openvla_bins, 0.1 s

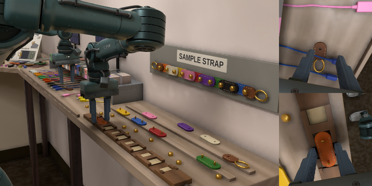R -124 79 1064, 0 97 25, -87 12 -48, 33. L -321 -58 1489, 0 97 25, -83 14 -55, 40. Base. Camera 359, 0 -97 -25

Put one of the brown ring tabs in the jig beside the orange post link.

133 123 127 128 128 128 77 127 129 128 128 125 127 94 128 128 128
